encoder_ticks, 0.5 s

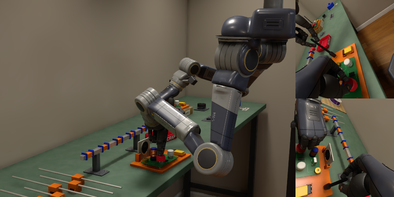R joints 43 54 -83 111 48 -72 16, 437 -43 139, 0 0 -100, 70 71 0, 2, tips 13 35 124, 17 59 126, 6 44 66, -10 41 59, -21 41 53. L joints 68 22 -77 109 56 -92 -55, 367 114 67, 1 -1 -100, -19 98 -1, 0, tips 15 -37 124, 16 -56 126, 7 -44 74, -10 -41 66, -22 -39 60. Torso joints 623. Base. Camera -262 1385 533, 47 -86 -19, -88 -48 1
2533,2668,1102,3307,2594,1234,2225,2,13,35,124,17,59,126,6,44,66,-10,41,59,-21,41,53,2821,2295,1175,3284,2680,1004,1420,0,15,-37,124,16,-56,126,7,-44,74,-10,-41,66,-22,-39,60,623,0,0,2048

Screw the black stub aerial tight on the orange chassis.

2531,2670,1104,3304,2597,1233,2225,0,12,48,123,21,46,123,6,44,69,-9,41,62,-21,40,56,2832,2283,1162,3265,2665,1013,1402,7,16,-33,125,14,-68,128,7,-43,74,-10,-41,66,-22,-39,60,622,0,0,2048
